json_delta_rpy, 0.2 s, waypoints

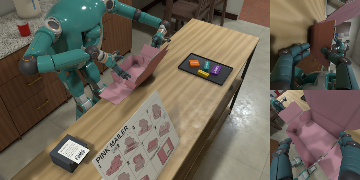R 464 -86 121, 35 67 -65, 76 -61 -23, 126, tips 0 -75 145, 12 74 147, -12 74 146. L 464 218 63, 18 -93 -32, 0 -33 95, 29, tips 0 24 145, 12 -23 147, -12 -23 147. Base. Camera 1178 -984 995, -43 60 -68, 81 58 0

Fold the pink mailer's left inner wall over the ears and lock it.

{"right": {"position": {"x": 0.8, "y": -3.1, "z": -2.1}, "rotation": {"roll": 4.7, "pitch": -4.7, "yaw": 6.3}, "thumb": {"thumb_x": 0.0, "thumb_y": 0.2, "thumb_z": 0.6}, "index": {"index_x": 0.0, "index_y": 0.3, "index_z": 0.3}, "middle": {"middle_x": 0.0, "middle_y": -0.1, "middle_z": 0.1}}, "left": {"position": {"x": 0.1, "y": -0.1, "z": 0.2}, "grip": 0.24, "thumb": {"thumb_x": 0.0, "thumb_y": 0.6, "thumb_z": 0.3}, "index": {"index_x": 0.0, "index_y": -0.1, "index_z": -0.3}, "middle": {"middle_x": 0.0, "middle_y": -0.1, "middle_z": -0.3}}, "base": {"forward": 0.0, "left": -0.1, "turn_left": 0.0}}
